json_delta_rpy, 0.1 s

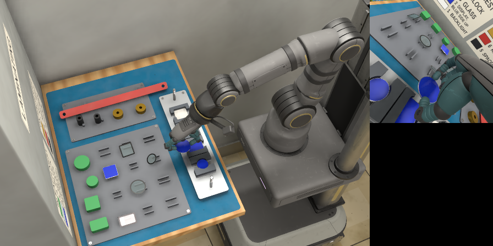R 403 29 868, 1 0 -100, 100 0 1, 23, tips 13 15 91, 14 63 91, 6 37 54. Base. Camera 614 655 1980, -18 -52 -83, -94 33 0

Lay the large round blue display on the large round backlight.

{"arm": {"position": {"x": -8.4, "y": -14.1, "z": -2.0}, "grip": 0.10}}
